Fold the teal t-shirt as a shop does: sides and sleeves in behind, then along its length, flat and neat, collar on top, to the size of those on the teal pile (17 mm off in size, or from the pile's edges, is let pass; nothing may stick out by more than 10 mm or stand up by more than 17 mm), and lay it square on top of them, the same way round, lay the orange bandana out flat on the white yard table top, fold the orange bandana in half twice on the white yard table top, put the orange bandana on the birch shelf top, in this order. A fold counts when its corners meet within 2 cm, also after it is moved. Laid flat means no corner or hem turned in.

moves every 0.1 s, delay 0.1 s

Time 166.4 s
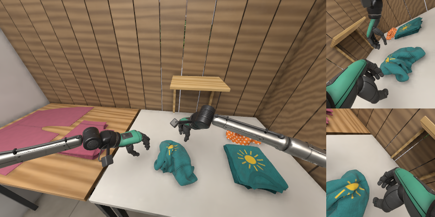C532 R525597346498600503476497597034t515522624i521571625m504571625r488572622l472574610e601550270 L474601329523596513421526445034t515478624i521429626m504429626r488428622l473426609e377544260

R504498464508489502500 L511496500499492502500
R501500470505492502500 L511495501500493502500
R499503475503494502500 L509496500499494502500
R499504479502495502500 L508497501499495502500
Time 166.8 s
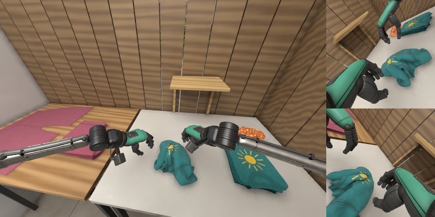C532 R527596332494599515461484591034t515522624i521571625m504571625r488572622l472574610e612551257 L478599329518597515427523436034t515478624i521429626m504429626r488428622l473426609e379545264

R499504484502496501500 L507497501500495501500
R499504487501496501500 L506497500500496501500
R499504491501497501500 L504498499500497501500
R499503493 L503499500
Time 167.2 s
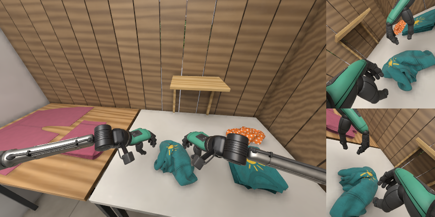C532 R527597325491598518456480588034t515522624i521571625m504571625r488572622l472574610e616552252 L481598330515598515431521431034t515478624i521429626m504429626r488428622l473426609e381547267

L502500500
hold
hold
R498501498501502500500t500502500i500498500m500498500r500498500l500499500 L499501499500501499500t500498500i500502500m500503500r500502500l500502500
